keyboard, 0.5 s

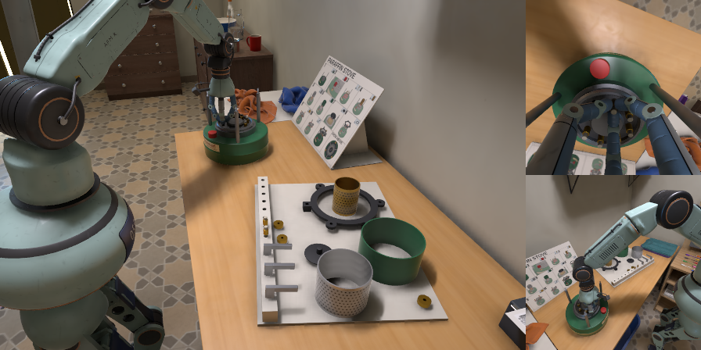R -142 515 1190, -2 100 -1, -4 0 100, 6, tips 0 -10 145, 10 5 145, -10 6 145. Base. Camera 644, 0 53 85, 100 1 0

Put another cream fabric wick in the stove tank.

> z10 thumb 0 -26 12 index 30 15 18 middle -29 18 19
